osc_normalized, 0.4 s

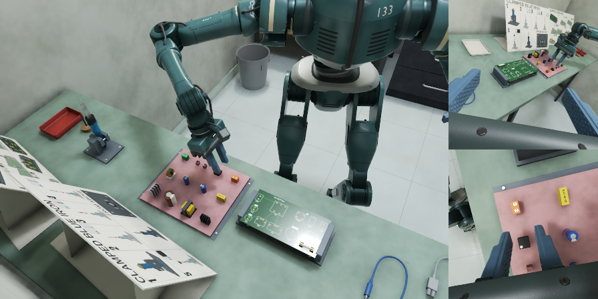R 410 -322 850, 11 28 -95, 94 -34 1, 31. L 423 218 1039, 37 -90 -24, -91 -40 10, 110. Base. Camera 970 -136 1562, -64 -19 -74, -20 98 -8

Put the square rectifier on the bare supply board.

[-0.061, -0.082, -0.129, -0.006, 0.006, -0.001, 0.44, 0.000, 0.000, 0.000, 0.000, 0.000, 0.000, -1.00, 0.000, 0.000, 0.000]
